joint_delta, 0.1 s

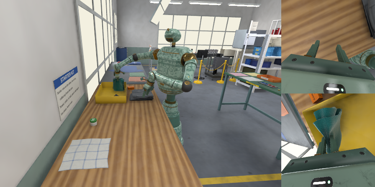R joints 68 67 -84 80 97 -111 -99, 402 -574 978, -21 -44 -87, 41 77 -49, 14. L joints 51 36 -60 113 92 -100 29, 425 99 1003, 14 -31 -94, -91 -41 0, 55. Torso joints 434. Base. Camera 1166 1173 1518, -50 -79 -36, -85 53 2

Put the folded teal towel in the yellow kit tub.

R496479494487495492515494 B500500500
